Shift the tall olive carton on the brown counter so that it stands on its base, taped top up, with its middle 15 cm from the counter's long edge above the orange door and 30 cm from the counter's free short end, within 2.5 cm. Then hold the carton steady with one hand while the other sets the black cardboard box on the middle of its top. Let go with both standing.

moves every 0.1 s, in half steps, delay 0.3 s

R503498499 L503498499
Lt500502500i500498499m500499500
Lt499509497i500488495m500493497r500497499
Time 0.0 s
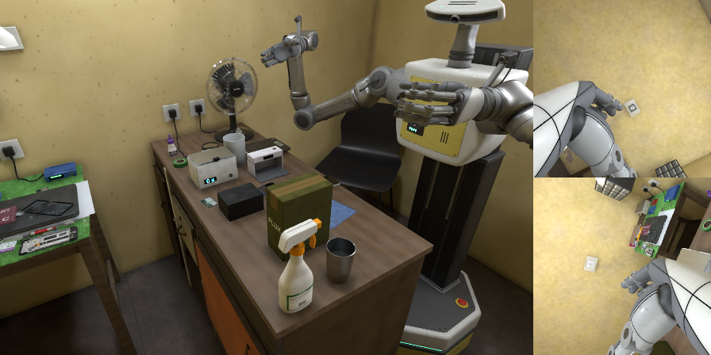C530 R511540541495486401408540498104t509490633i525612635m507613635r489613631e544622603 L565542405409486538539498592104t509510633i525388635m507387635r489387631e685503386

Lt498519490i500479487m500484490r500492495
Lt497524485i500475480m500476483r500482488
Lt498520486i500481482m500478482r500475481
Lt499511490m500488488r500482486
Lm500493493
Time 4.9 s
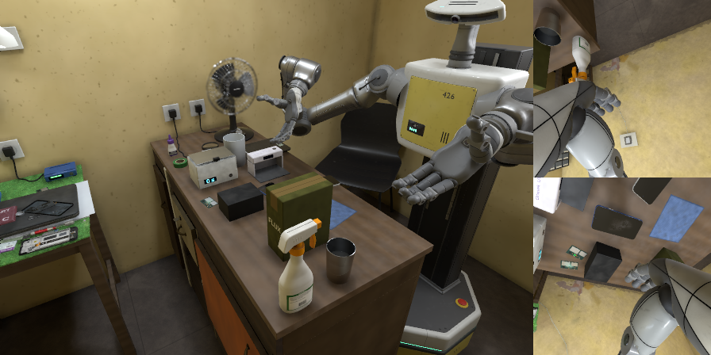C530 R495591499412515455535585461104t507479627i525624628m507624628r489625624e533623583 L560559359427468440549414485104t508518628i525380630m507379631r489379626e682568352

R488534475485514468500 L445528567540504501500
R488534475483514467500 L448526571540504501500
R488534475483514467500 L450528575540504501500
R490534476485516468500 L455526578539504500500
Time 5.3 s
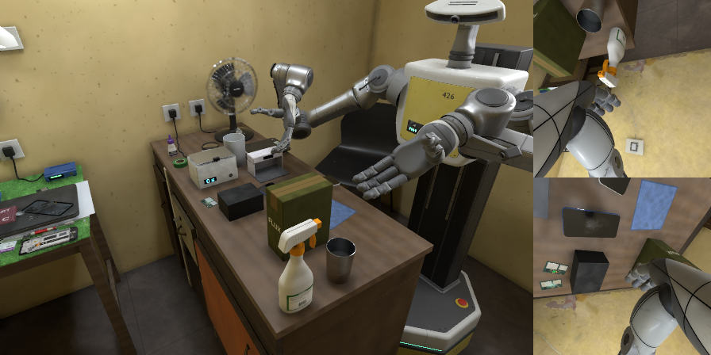C530 R493599494413531462548570447104t507479627i525624628m507624628r489625624e532625578 L548567371426485434550423461104t508518628i525380630m507379631r489379626e662578351

R490532476485516468500 L458524580540502498500
R490532476485516468500 L460522581539502495500
R487534477483514467500 L463524581539504495500
R486536478483514467500 L468524580538504494500
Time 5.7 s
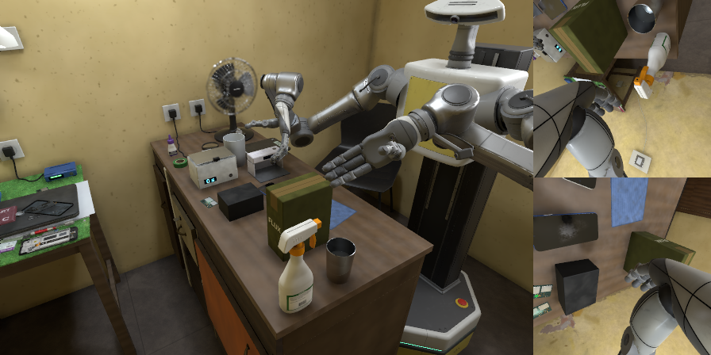C530 R490607489417545467555553436104t507479627i525624628m507624628r489625624e533630572 L538573384425501434550435442104t508518628i525380630m507379631r489379626e648584353

R487536479485516468500 L474522579539502492500
R486534481485516468500 L476522578539502492500
R486536481485516468500e519526465 L480524576538502490500
R485536483484516470500 L485524569537500488500
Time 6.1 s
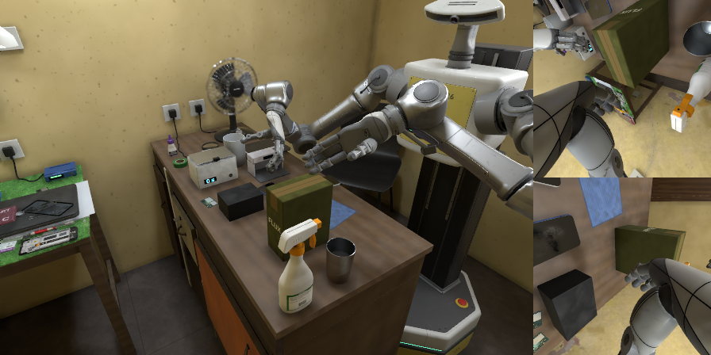C530 R487616484428562469558529424104t507479627i525624628m507624628r489625624e537636564 L529580403425525439546455424104t508518628i525380630m507379631r489379626e629591360

R487534484486514471500 L489520560534500489500
R489532488490510479500 L495518547528500490500
R488532489495506489500 L498512532522500493500
R502498501500500500500 L503498499499500502500
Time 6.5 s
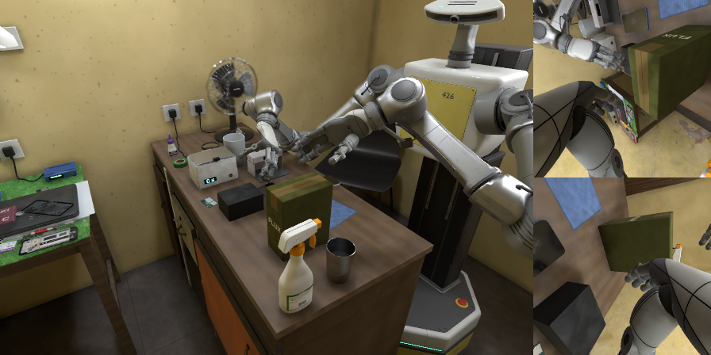C530 R484624480440574470552507415104t507479627i525624628m507624628r489625624e540641558 L525586419427546449544474414104t508518628i525380630m507379631r489379626e619596366

hold
hold
hold
hold
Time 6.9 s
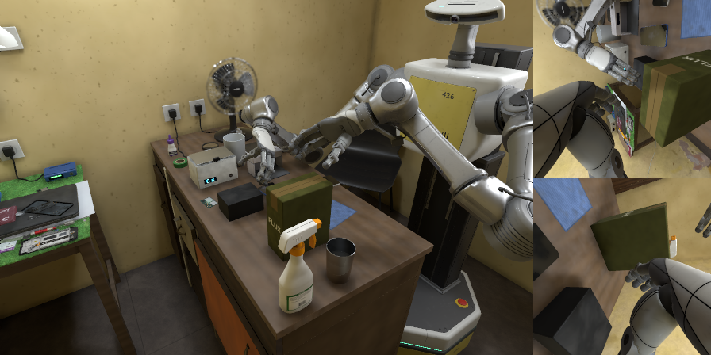C530 R483627479444577469551502414104t507479627i525624628m507624628r489625624e541641557 L524588423429552453543479412104t508518628i525380630m507379631r489379626e618597367

hold
Re490486525
Re476464561
R502498501e469446583
Re468438584
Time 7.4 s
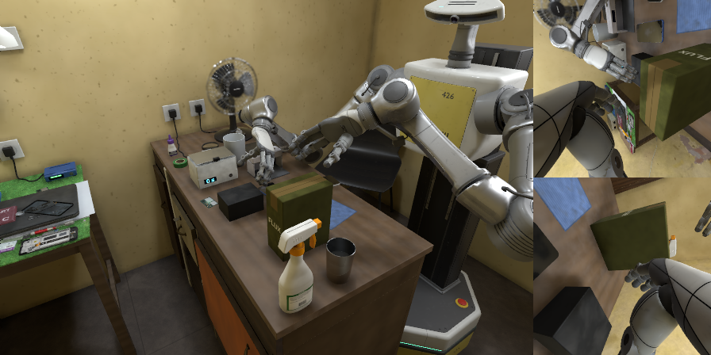C530 R483627479444577469551502414104t507479627i525624628m507624628r489625624e540640559 L524588422428551452543479412104t508518628i525380630m507379631r489379626e618597367

Re469430578
Re471424572
Re472418563
R503498499e474414557
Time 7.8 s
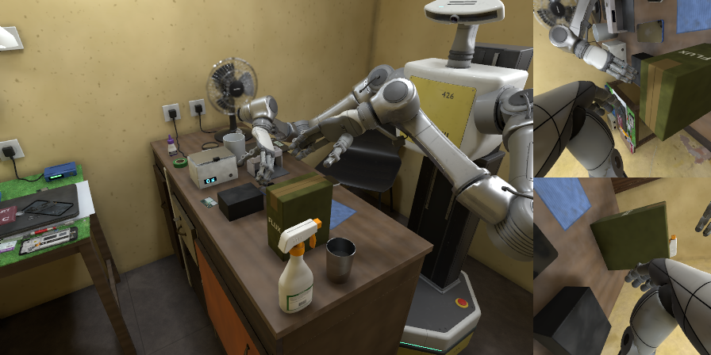C530 R483627479444577470550503414104t507479627i525624628m507624628r489625624e533628576 L524588423428551452543479412104t508518628i525380630m507379631r489379626e618597367

Re477412549 L503498499
Re479412539
Re485430526
R502498501
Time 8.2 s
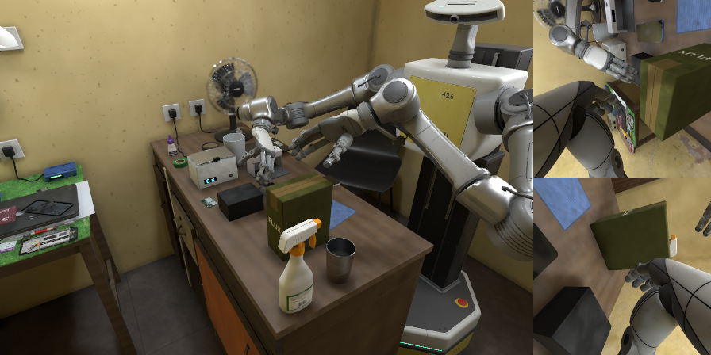C530 R484627479444577470550503414104t507479627i525624628m507624628r489625624e528610588 L524588423428551452543479412104t508518628i525380630m507379631r489379626e618597367

hold
hold
hold
R500504500 L503502507505498496500
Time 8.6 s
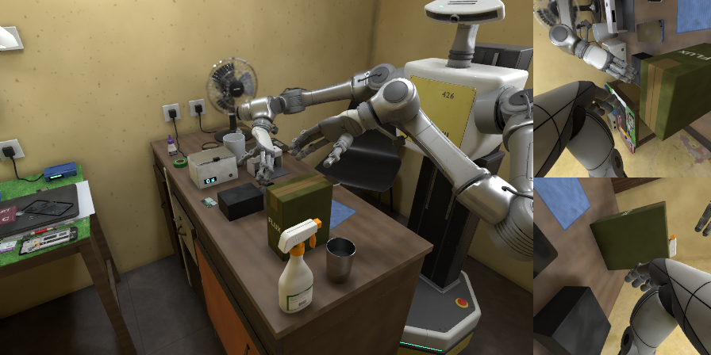C530 R483627479444577469551502414104t507479627i525624628m507624628r489625624e526601592 L524588423428551452543479412104t508518628i525380630m507379631r489379626e618597367

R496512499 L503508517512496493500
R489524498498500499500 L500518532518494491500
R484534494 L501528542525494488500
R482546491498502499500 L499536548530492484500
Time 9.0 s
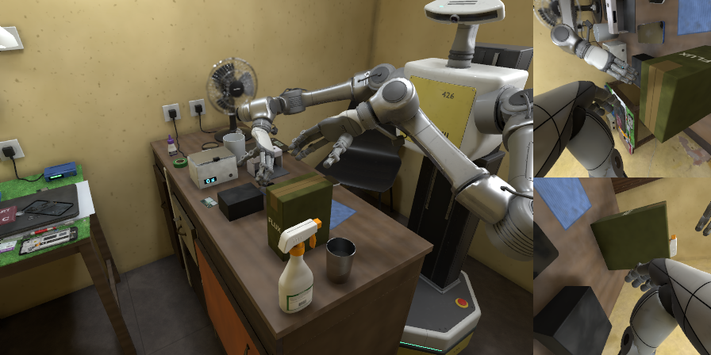C530 R483628479444577469551502414104t507479627i525624628m507624628r489625624e527602592 L524589424430555454544481412104t508518628i525380630m507379631r489379626e617597368

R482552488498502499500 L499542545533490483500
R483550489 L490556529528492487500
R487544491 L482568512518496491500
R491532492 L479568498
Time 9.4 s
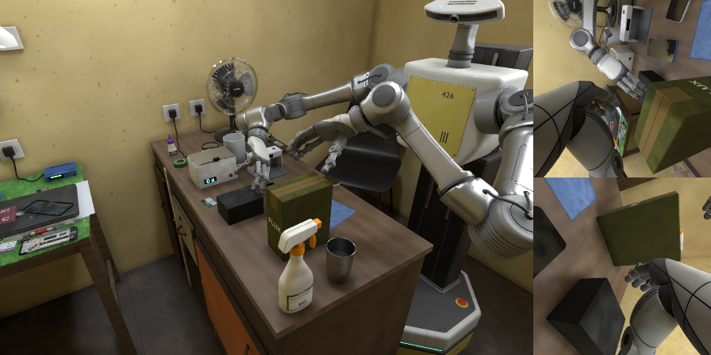C530 R479637477445578469550500413104t507479627i525624628m507624628r489625624e527608589 L524597434440570462548494412104t508518628i525380630m507379631r489379626e612603374

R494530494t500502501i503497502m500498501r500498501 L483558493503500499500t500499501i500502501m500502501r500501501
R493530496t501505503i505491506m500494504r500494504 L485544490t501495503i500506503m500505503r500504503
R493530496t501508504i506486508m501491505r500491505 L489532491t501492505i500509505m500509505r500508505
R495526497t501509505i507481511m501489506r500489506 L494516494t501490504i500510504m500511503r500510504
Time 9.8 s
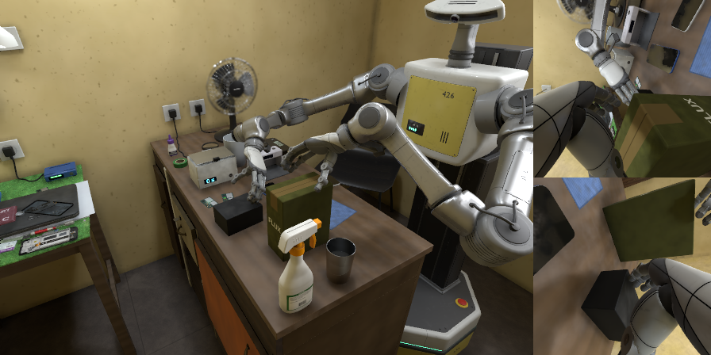C530 R476643476446577466550497414104t507479627i519630625m506624628r489625625e528612587 L520610435443576467549499413104t508518629i525380631m507380631r489379627e614613377

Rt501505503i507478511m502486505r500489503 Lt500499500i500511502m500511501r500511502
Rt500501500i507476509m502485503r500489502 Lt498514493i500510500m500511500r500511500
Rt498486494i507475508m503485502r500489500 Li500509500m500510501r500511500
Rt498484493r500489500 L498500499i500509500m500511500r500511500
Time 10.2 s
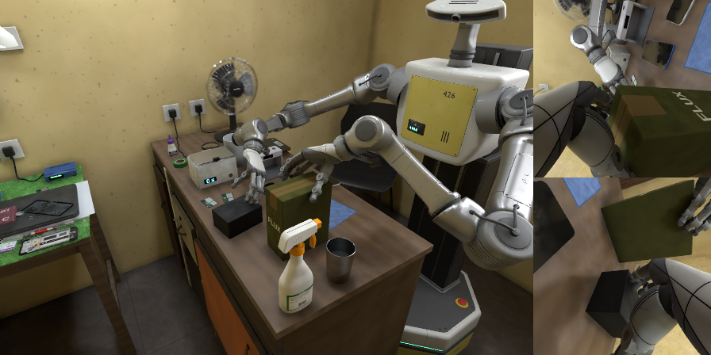C530 R476644475447577463551494414104t508487632i518627628m504619633r489612631e529614586 L519614434443575467549499413103t509511632i525392636m506392635r489390631e615615377

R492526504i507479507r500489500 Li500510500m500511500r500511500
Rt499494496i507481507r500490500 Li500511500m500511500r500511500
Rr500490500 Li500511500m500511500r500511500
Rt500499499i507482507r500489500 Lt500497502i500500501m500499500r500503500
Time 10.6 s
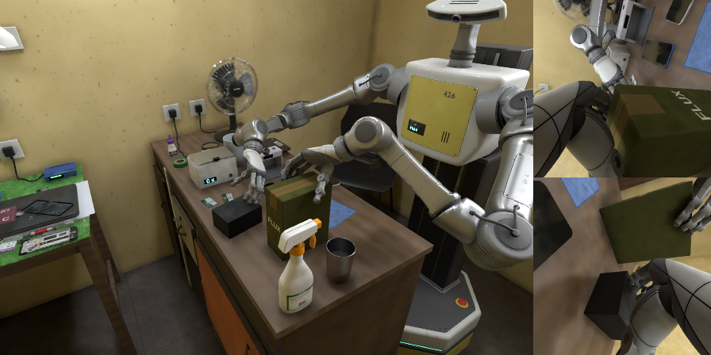C530 R477644474448577463551493414104t507473626i518625628m504612634r489598631e529615586 L519615434443575467549500413104t507527625i525405635m506405635r489404631e615615377

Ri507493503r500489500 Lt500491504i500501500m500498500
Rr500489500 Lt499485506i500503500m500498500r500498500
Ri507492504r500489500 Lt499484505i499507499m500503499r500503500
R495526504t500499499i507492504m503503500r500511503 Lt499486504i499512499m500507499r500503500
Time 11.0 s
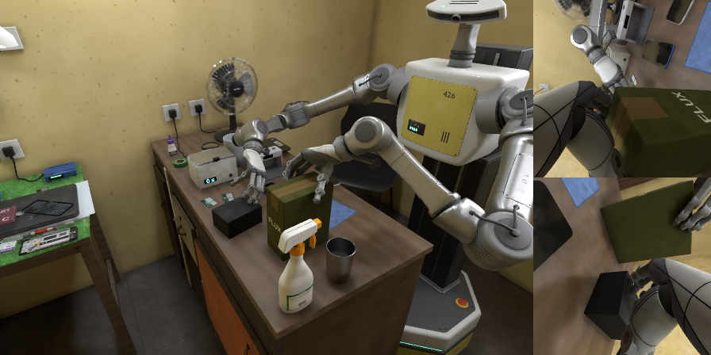C530 R476644474447576463551493414104t507474626i518626628m504613634r489585631e529615586 L519615434443575467549500413098t507524627i525410636m506409636r489411631e615615377

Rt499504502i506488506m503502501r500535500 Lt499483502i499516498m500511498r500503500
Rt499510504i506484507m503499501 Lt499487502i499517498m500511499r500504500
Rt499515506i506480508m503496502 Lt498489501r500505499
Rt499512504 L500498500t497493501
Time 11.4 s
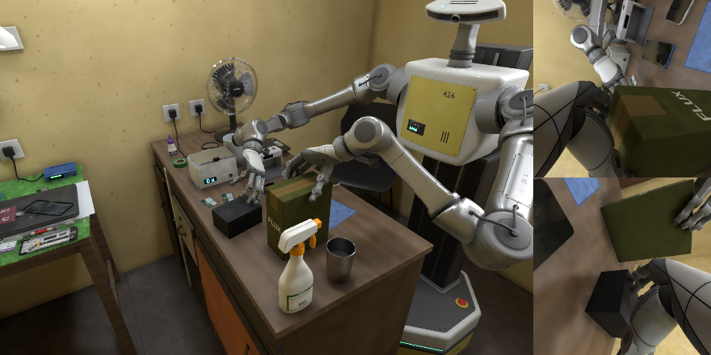C530 R476644475447576463551494414104t507475626i518629626m503614633r489585634e529615586 L518615434443575467549499413084t509512632i525411636m506411635r489411631e615615377

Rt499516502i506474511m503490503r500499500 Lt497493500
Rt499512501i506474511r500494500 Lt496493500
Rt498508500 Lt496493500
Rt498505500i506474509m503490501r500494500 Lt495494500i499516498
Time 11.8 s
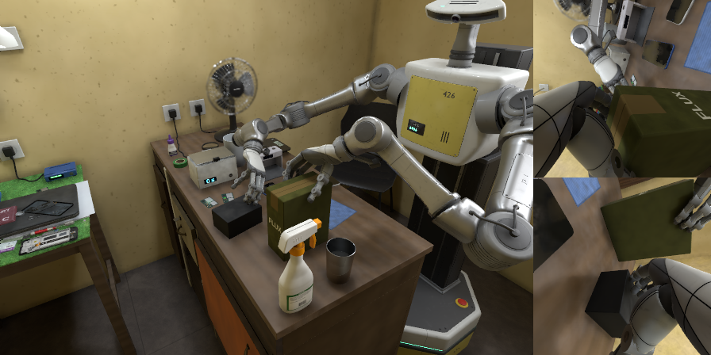C530 R476644475447576463551493414104t509491632i518627627m503612634r489612631e529615586 L519615434443575467549500413079t509507633i525412636m507412636r489412631e615615377

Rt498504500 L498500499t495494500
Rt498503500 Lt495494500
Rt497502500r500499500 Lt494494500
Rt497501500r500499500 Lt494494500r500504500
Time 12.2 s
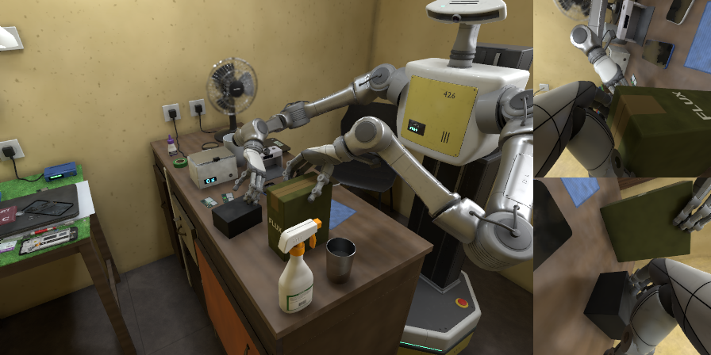C530 R477644474447576463551493414101t510500633i518624629m503609635r489605631e529615586 L519615434443575467549500413078t509507632i525412636m507412636r489412631e615615377

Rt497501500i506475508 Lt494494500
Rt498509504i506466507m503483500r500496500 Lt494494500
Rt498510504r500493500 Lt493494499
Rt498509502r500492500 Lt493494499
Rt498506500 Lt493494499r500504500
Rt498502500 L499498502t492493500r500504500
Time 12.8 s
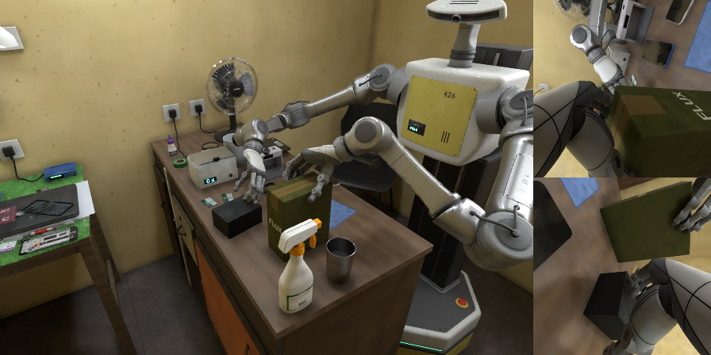C530 R477643474447576462551493414087t511507637i517621630m504600635r489600631e529615586 L519615434443575467549500413078t509507632i525413636m507413636r489413631e615615377

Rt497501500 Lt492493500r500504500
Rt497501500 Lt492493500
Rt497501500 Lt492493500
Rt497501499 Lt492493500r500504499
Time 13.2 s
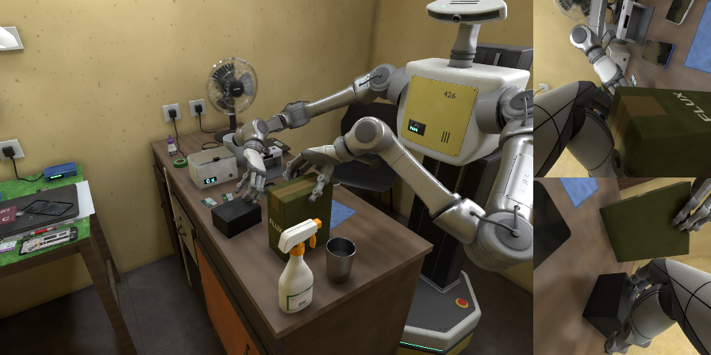C530 R477643474447576462551493414081t512512638i517620630m504598635r489595631e529615586 L519615434443575467549500413078t509508632i525414636m507414636r489414632e615615377

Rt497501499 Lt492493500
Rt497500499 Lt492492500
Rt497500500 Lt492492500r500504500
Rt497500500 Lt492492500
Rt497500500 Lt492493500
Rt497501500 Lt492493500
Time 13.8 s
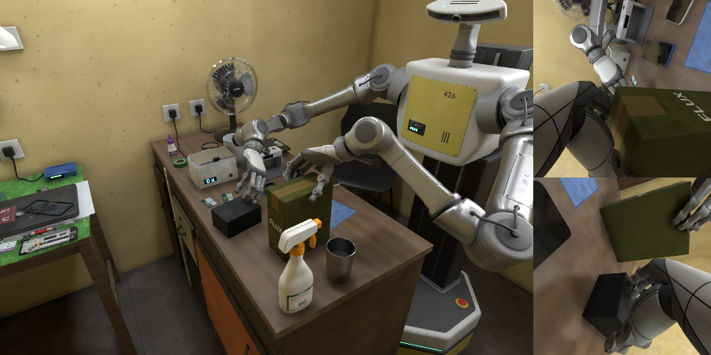C530 R477643474447576462551493414081t512512637i517620630m504598635r489595631e529615586 L519615434443575467549500413078t509509632i525414636m507414636r489414632e615615377

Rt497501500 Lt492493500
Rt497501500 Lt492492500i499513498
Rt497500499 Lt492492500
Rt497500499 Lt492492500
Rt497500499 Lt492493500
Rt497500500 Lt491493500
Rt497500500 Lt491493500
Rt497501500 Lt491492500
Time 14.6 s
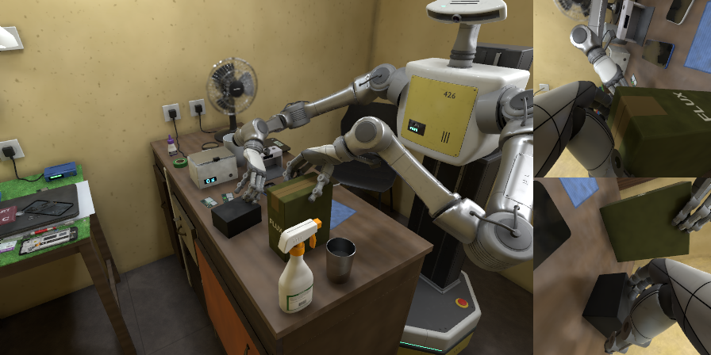C530 R477643474447576462551493414081t512512637i517620630m504598635r489595631e529615586 L519615434443575467549500413078t509508632i525414636m507414636r489414632e615615377

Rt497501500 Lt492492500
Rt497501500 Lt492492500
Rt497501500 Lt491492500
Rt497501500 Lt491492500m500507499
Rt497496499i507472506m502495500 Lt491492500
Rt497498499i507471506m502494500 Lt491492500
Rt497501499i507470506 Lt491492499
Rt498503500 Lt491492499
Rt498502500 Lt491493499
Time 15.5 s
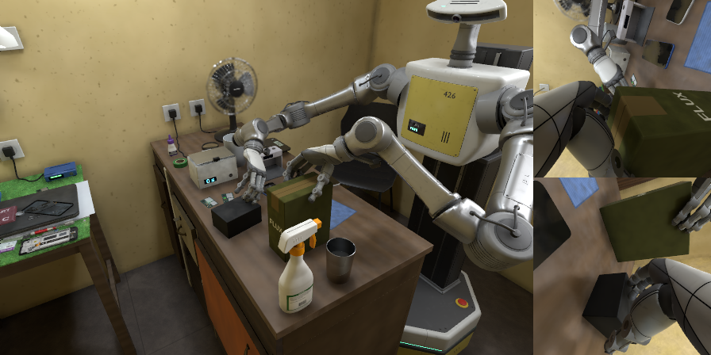C530 R477643474447576462551493414083t512510637i517620630m504598635r489595631e529615586 L519615434443575467549500413078t509508632i525414636m507414636r489414632e615615377

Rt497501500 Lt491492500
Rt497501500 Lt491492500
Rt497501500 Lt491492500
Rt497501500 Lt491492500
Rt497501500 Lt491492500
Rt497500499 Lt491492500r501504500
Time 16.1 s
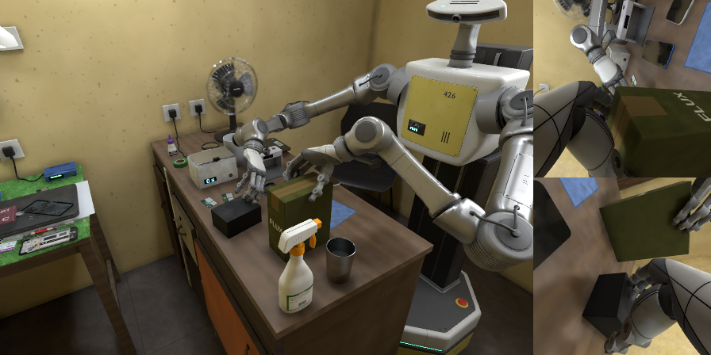C530 R477643474447576462551493414081t512512637i517620630m504598635r489595631e529615586 L519615434443575467549500413078t509509631i525414636m507414636r489414632e615615377

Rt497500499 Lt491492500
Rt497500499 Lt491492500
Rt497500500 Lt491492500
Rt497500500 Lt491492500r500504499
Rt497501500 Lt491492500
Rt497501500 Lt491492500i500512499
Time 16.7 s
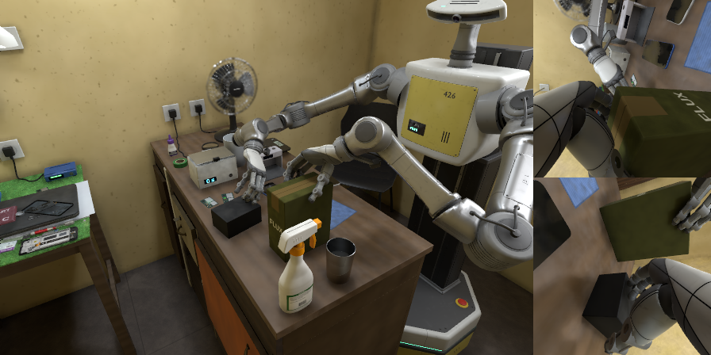C530 R477643474447576462551493414081t512512637i517620630m504598635r489595631e529615586 L519615434443575467549500413078t509509632i525414636m507414636r490414632e615615377

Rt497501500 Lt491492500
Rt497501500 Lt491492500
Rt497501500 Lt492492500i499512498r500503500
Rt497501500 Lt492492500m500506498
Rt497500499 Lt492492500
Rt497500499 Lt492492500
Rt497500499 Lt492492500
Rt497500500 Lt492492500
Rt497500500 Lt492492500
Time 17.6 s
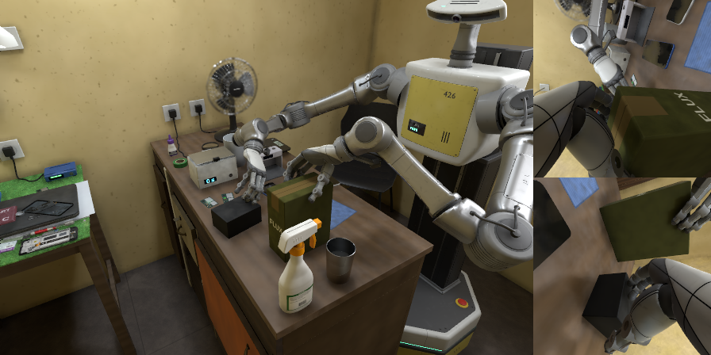C530 R477643474447576462551493414080t512512637i517620630m504598635r489595631e529615586 L519615434443575467549500413078t509508632i526414636m507414636r490414632e615615377

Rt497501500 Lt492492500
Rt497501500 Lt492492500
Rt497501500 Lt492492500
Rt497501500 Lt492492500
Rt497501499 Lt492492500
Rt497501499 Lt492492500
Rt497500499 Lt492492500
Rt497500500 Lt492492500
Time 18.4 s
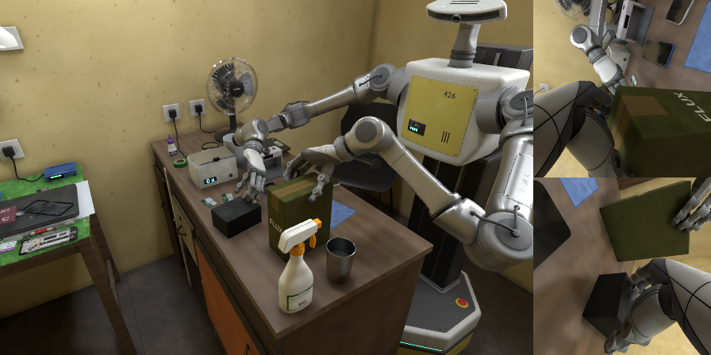C530 R477643474447576462551493414080t512512637i517620630m504598635r489595631e529615586 L519615434443575467549500413078t509508632i526414636m507413636r490414632e615615377

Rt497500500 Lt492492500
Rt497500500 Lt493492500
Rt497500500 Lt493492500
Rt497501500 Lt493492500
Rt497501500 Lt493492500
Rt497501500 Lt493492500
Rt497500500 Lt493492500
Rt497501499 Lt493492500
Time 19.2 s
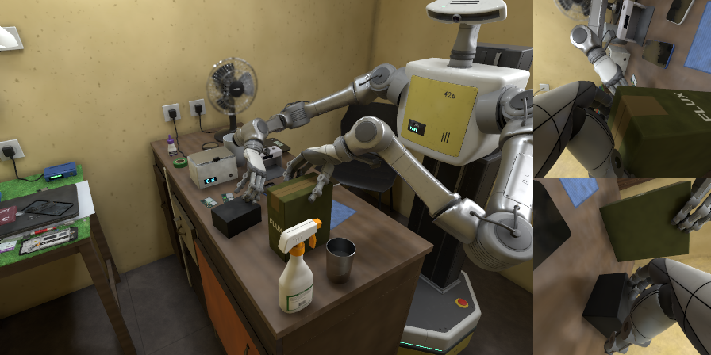C530 R477643474447576462551493414081t512512637i517620630m504598635r489595631e529615586 L519615434443575467549500413078t509508632i526414636m507413636r490414632e615615377

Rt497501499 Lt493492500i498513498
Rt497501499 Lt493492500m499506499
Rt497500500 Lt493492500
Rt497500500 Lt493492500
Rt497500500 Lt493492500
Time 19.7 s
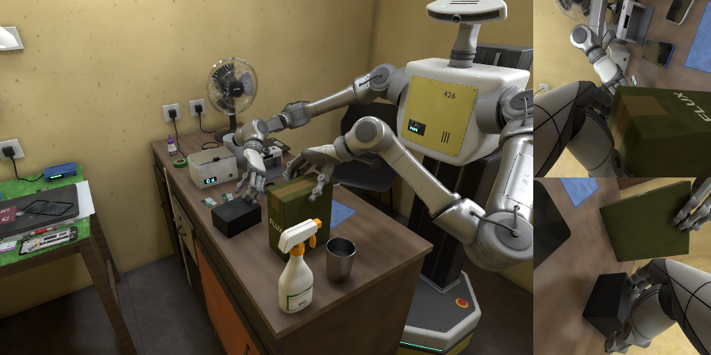C530 R477643474447576462551493414080t512513637i517620630m504598635r489595631e529615586 L519615434443575467549500413078t509508632i526414636m507413636r490414632e615615377

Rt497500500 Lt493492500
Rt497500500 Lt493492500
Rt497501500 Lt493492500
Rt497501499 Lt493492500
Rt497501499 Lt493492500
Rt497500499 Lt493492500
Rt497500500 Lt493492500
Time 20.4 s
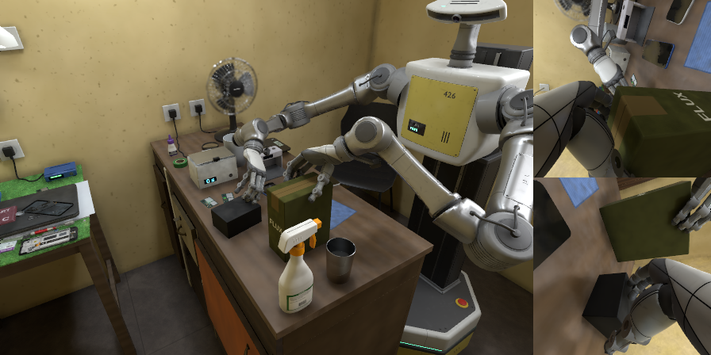C530 R477643474447576462551493414081t512512638i517620630m504598635r489595631e529615586 L519615434443575467549500413078t509508632i525414636m507413636r490414632e615615377

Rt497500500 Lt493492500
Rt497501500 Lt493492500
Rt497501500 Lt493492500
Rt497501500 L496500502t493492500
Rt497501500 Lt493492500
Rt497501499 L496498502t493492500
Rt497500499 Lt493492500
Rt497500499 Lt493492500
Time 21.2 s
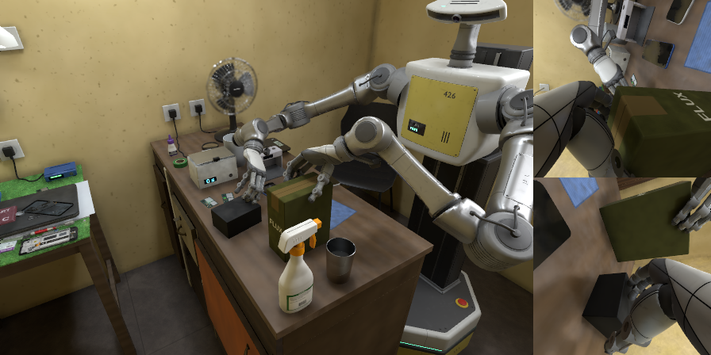C530 R477643474447576462551493414081t512512637i517620630m504598635r489595631e529615586 L519615434443575467549500413078t509508632i525414636m507413636r490414632e615615377

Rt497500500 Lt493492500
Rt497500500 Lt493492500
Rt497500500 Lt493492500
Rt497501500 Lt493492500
